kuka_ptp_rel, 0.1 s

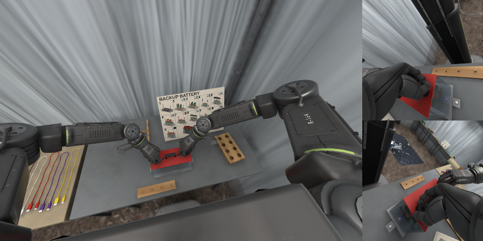R joints 83 39 -126 103 117 -30 -72, 372 -95 141, 1 -1 -100, -33 94 -1, 15, tips 15 25 103, 21 51 104, 2 54 105, -8 36 47, -18 35 43. L joints 78 34 -118 97 118 -48 -90, 365 78 140, 1 0 -100, 67 74 1, 0, tips 24 -40 99, 20 -48 104, 5 -53 105, -9 -35 47, -18 -35 43. Torso joints 871. Base. Camera 124 -15 753, 60 -12 -79, -19 -98 0

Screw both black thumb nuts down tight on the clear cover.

R: PTP_REL {A1 -1.83, A2 2.01, A3 1.81, A4 2.26, A5 -19.23, A6 1.01, A7 22.60}
R: GRIP(0.0)
R: SET_index({index_x -0.6, index_y -1.3, index_z -1.0})
L: PTP_REL {A1 0.05, A2 -2.07, A3 -0.01, A4 -1.81, A5 -0.08, A6 -3.99, A7 -5.13}
L: SET_thumb({thumb_x -0.7, thumb_y 1.6, thumb_z 1.9})
L: SET_ring({ring_x -0.1, ring_y -1.1, ring_z 0.0})
